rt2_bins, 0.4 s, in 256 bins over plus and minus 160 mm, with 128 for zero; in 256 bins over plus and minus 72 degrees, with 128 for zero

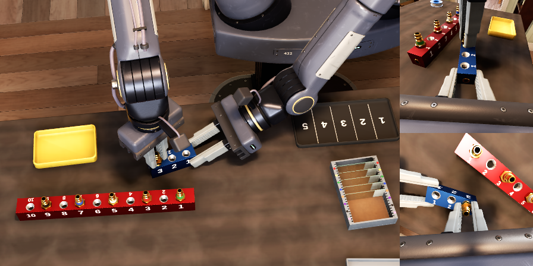R 454 -373 50, 0 1 -100, 63 -78 -1, 16. L 432 -304 19, 25 -88 -41, -96 -27 0, 30. Camera 1127 -317 1074, -57 2 -82, 9 100 -3

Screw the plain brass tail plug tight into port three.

0 128 128 128 128 128 43 255 128 128 128 128 128 128 254
